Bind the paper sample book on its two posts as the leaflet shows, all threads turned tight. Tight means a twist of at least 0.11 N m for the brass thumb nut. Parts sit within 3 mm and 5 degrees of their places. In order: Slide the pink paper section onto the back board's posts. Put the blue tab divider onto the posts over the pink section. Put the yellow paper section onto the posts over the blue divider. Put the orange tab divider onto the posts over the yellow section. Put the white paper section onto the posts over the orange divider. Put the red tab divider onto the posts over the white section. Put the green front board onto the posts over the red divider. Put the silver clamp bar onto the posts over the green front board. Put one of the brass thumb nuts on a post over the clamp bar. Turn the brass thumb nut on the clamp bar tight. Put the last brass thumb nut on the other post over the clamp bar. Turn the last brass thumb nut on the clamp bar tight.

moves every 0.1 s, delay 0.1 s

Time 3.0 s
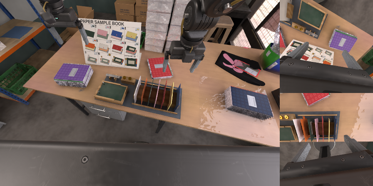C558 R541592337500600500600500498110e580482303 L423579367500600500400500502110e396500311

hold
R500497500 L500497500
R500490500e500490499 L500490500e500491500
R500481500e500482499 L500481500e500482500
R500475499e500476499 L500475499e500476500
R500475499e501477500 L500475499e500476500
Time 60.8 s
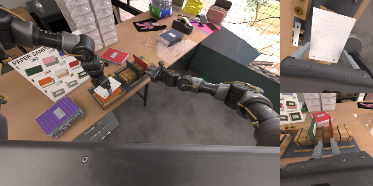C558 R513647391438540568571490570025e605599308 L444645344500600500577500436100e398539327

R506506512493502504500 L496510497500510500500
R504502504 L499504498
R501500500499500500500
hold
hold
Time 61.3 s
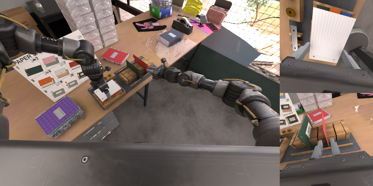C558 R515649395437542565572500569025e603598310 L443649344500600500568500427100e396545326

R493501506 L500503500
R486502514 L500506500
R479502521 L500509500
R478503524 L500510500501500499500
R479502522 L500511500
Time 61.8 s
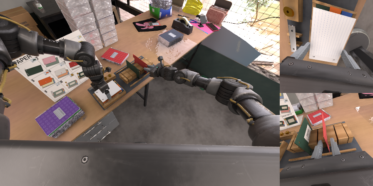C558 R510650401437542565572500569025e597599313 L443651343500600500568500427100e396546327

R484502517500500500474 L500511500
R491500509 L500508500
hold
hold
hold
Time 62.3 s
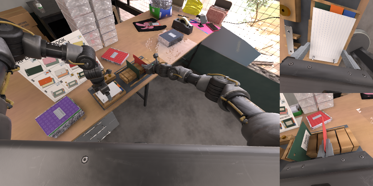C558 R504651407437542565572500569001e586598317 L443655344501600501568500427100e396549327

hold
hold
R500500500500500500500
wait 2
L500501500500500500510
R500499499 L500499500
R499488499 L500489500
R500474499 L500476500
R500455499 L502458502499496501500
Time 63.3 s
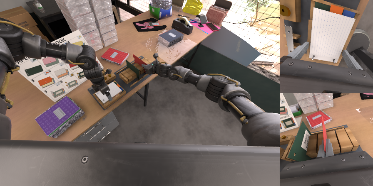C558 R504648406438542566573500569001e588597317 L443653343501600501568500427110e395546326

R502444496501500499500e523471508 L503448504499490501500
R500440490505499496500e524469508 L507446509499480501500
R497448483510498492500e522475504 L510452513500472500500
R489470475517497486500e512490500 L513458516500467500500
R483490470523497480500e503501498 L514461517500466500500
